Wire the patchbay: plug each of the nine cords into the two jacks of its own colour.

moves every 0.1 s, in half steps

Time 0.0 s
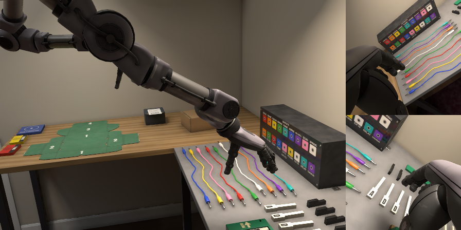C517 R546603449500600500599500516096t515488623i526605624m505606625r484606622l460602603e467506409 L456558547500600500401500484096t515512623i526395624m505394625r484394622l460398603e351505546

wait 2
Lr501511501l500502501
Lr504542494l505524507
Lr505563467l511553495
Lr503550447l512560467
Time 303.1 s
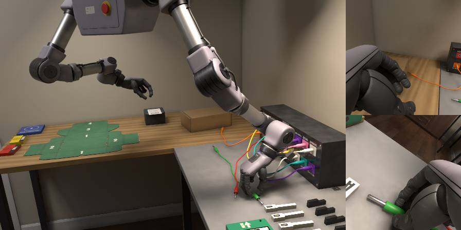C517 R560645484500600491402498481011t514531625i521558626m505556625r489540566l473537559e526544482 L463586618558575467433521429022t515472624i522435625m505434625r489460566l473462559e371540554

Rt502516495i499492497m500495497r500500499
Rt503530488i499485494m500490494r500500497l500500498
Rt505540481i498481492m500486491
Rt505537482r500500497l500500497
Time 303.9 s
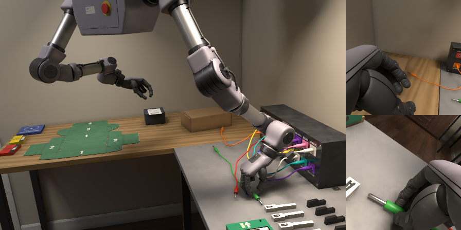C517 R560646484500600491402498481006t514535624i521557625m505555625r489540560l473537555e527545483 L463586619558575467433521429022t515472624i522435625m505434625r489460566l473462559e371540554

Rr500501497l500501498
R496498501
R496488501
R500468500500494498500r500501498l500501498
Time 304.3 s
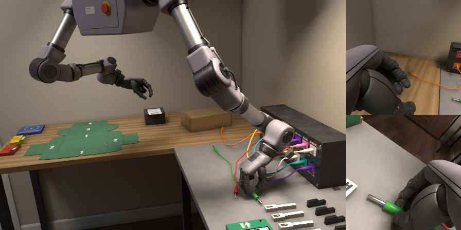C517 R559644484500600491402498481006t514535624i521557626m505555625r488541557l473538553e526544481 L463586619558575467433521429022t515472624i522435625m505434625r489460566l473462559e371540554

R506446501501488494500
R505434507496490487500
R499432514488500479500
R497438524476520469500t506535483i498480491r500501500l500501499
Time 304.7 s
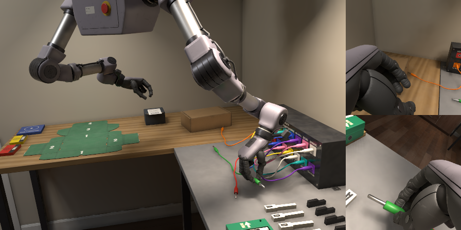C517 R561630486512598485403509477006t514535624i521556626m505555625r488542556l473539551e524536468 L463586619558575467432521429022t515472624i522435625m505434625r489460566l473462559e371540554

R500450531469542461500
R503456537466556455500
R504462540469564453500
R506468542473570454500
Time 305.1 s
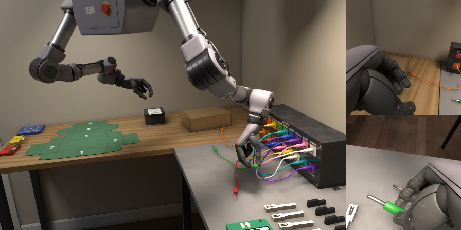C517 R562621492530584455408538511006t514535624i521556625m505555625r488543556l472540551e520535466 L463586619558575467433521429022t515472624i522435625m505434625r489460566l473462559e371540554

R508472542476572455500
R510476541480574455500
R511478539484574456500
R512480541486574456500
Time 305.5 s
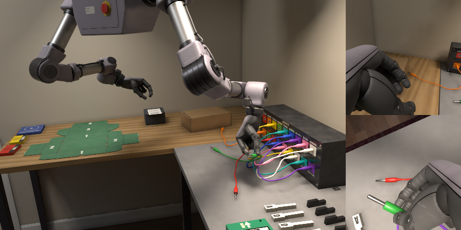C517 R564615500523567430442567545006t514535624i521556625m505555625r488543556l472540551e518540470 L463586619558575467433521429022t515472624i522435625m505434625r489460566l473462559e371540554

R512482541488576457500
R512484541492576458500
R515484540492576458500
R516486540494576458500
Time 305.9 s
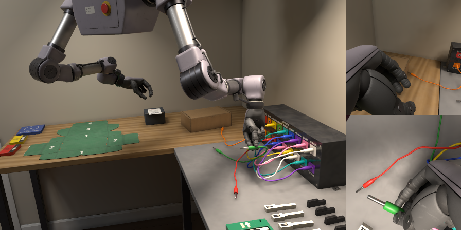C517 R566611508499559419494581559006t514535624i521556625m505555625r488543556l472540551e516544476 L463586619558575467433521429022t515472624i522435625m505434625r489460566l473462559e371540554

R515486538496576458500
R515488536498576459500
R515488536500576457500
R515488538502576458500
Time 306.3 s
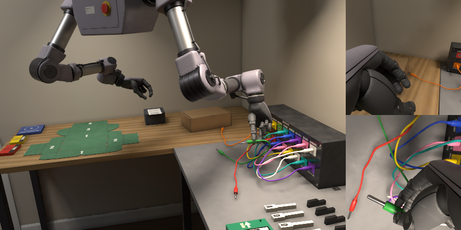C517 R568609516474562426549574546006t514535624i521556625m505555625r488543556l472540551e515548482 L463586619558575467433521429022t515472624i522435625m505434625r489460566l473462559e371540554

R515488538502574458500
R515490536504576458500
R511492535506576458500
R512492533508576459500
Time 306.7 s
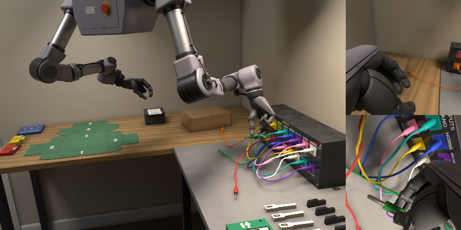C517 R570607524459575448584553511006t514535624i521556625m505555625r488543556l472540551e513551488 L463586619558575467433521429022t515472624i522435625m505434625r489460566l473462559e371540554

R511492535510576459500
R511494535512576460500
R509496535512576460500
R508498532512576460500
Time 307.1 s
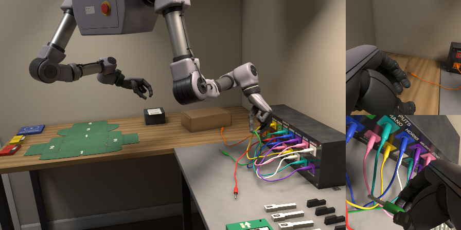C517 R573607533463590477589528465006t514535624i521556625m505555625r488543556l472540551e510554494 L463586618558575467433521429022t515472624i522435625m505434625r489460566l473462559e371540554

R507498536514578460500
R507500534514576460500
R507500536514576460500
R507504538512576460500
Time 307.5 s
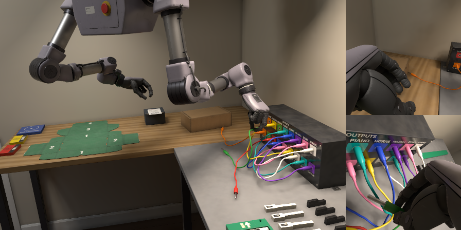C517 R575607541486599502563511423006t514535624i521556625m505555625r488543556l472540551e505557503 L463586619558575467433521429022t515472624i522435625m505434625r489460566l473462559e371540554

R508506540510574461500
R511512547507568467500
R516518552503558474500
R520524553499540485500t507534484i498479490
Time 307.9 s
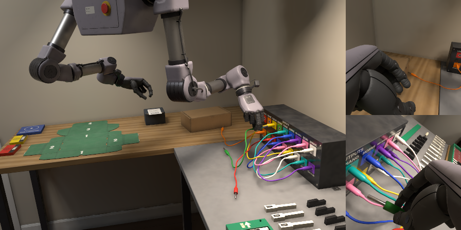C517 R579610551510599507523504403006t514535624i521556625m505555625r488543556l472540551e504559519 L463586619558575467433521429022t515472624i522435625m505434625r489460566l473462559e371540554

R523528547495524497500
R518524532491510502500
R513518517493504505500
R505510505497500504500
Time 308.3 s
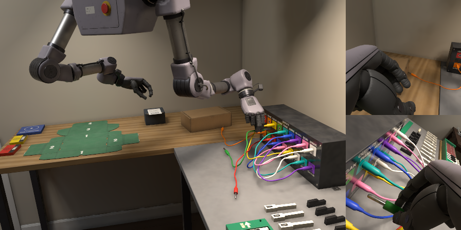C517 R582615557509600501516500401006t515535624i521556625m505555625r488543556l472540551e510557531 L463586619558575467433521429022t515472624i522435625m505434625r489460566l473462559e371540554

hold
hold
hold
R510500500500502500500
R522500502500504500500
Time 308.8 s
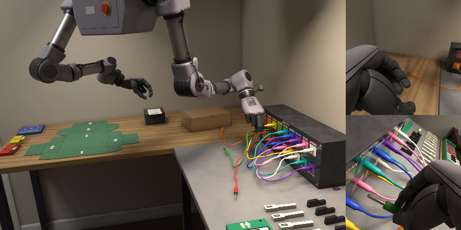C517 R583615557509600501516500401006t515535624i521556625m505555625r488543556l472540551e511557531 L463586619558575467433521429022t515472624i522435625m505434625r489460566l473462559e371540554

R534500505500504498500
R538500505500504498500
R534500505
R527498505
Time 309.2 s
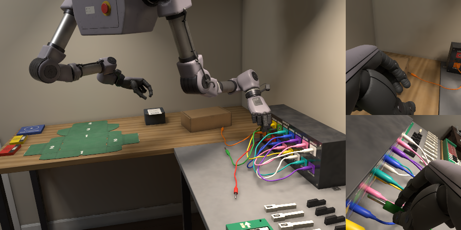C517 R589615558509600501513500401006t515535624i521556625m505555625r488543556l472540551e518556534 L463586619558575467433521429022t515472624i522435625m505434625r489460566l473462559e371540554

R520500504
R514500503
hold
R504500501
